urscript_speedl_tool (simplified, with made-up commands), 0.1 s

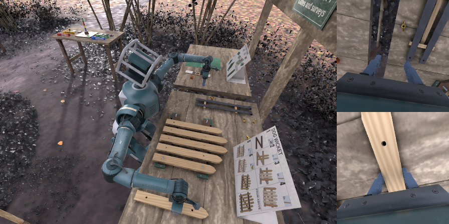R 65 907 278, -1 100 0, -25 -1 -97, 50. L 329 780 1226, 0 100 0, -25 0 -97, 64. Base. Camera 922, 1 68 73, 100 -2 0

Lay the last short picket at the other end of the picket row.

right: speedl(in_tool([0.000, 0.000, 0.000, 0.00, 0.00, 0.00]), a=5)
right: rq_move(164)
left: speedl(in_tool([0.000, 0.000, 0.000, 0.00, 0.00, 0.00]), a=5)
left: rq_move(106)
set_base([0.000, 0.000, 0.00])
